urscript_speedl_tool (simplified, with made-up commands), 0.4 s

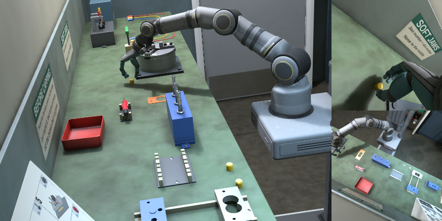R -212 647 1738, 0 100 0, -94 0 34, 29, tips 13 18 104, 17 61 105, 4 59 105. Base. Camera 685, -5 42 90, 99 11 0

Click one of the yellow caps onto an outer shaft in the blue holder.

speedl(in_tool([0.000, 0.000, 0.030, 0.00, 0.00, 0.00]), a=5)
rq_move(195)
set_thumb([0.000, 0.008, 0.000])
set_index([0.000, -0.013, 0.000])
set_middle([0.000, -0.014, 0.000])
set_base([0.000, 0.000, 0.000])
